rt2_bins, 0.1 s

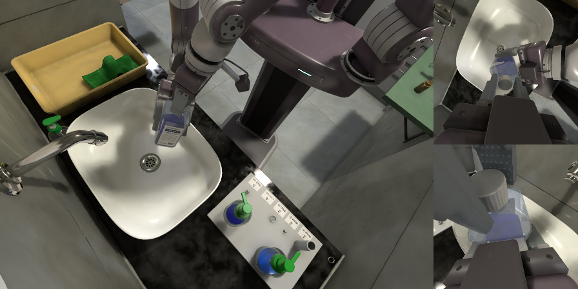R 501 -130 970, 78 41 -47, 58 -75 32, 67. L 469 -112 1069, 25 -19 -95, -96 -19 -22, 37. Base. Camera 679 83 1476, -40 -16 -90, -59 79 13

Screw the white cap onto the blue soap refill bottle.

0 128 128 128 128 128 128 89 128 128 128 120 136 165 154 128 128 128
